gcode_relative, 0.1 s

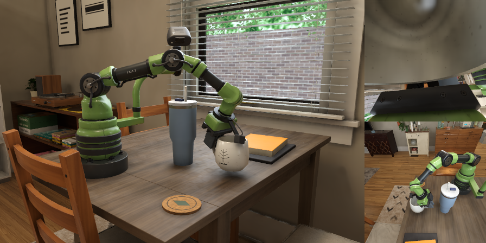R 267 248 87, -47 7 -88, -15 -99 0, 10. Camera 822 -532 340, -65 74 -19, 75 66 -1

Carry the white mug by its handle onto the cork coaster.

G91 G1 X-0.6 Y0.1 Z7.3 A0.0 B0.0 C0.0 S0.3
